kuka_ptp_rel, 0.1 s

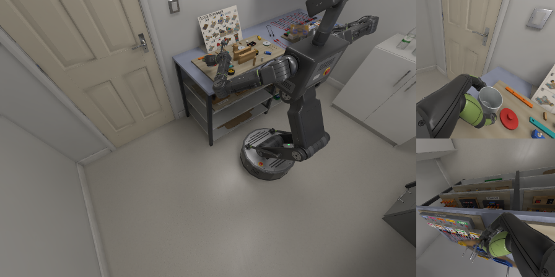R joints 51 96 -74 125 20 -71 -78, 395 -573 977, 66 -75 5, 2 -5 -100, 0, tips 15 36 125, 21 50 126, 4 51 126, -13 49 122, -27 49 109. L joints 52 45 -59 98 11 -64 129, 650 237 943, 66 -41 -63, -56 -83 -4, 54, tips 15 -13 125, 23 -82 126, 7 -80 126, -10 -43 56, -22 -42 51. Torso joints 409. Base. Camera -412 917 1696, 49 -28 -83, -55 -84 -4

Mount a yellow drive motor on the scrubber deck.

L: PTP_REL {A1 -1.67, A2 0.41, A3 0.10, A4 0.18, A5 -1.98, A6 1.23, A7 1.30}
L: GRIP(39.0)
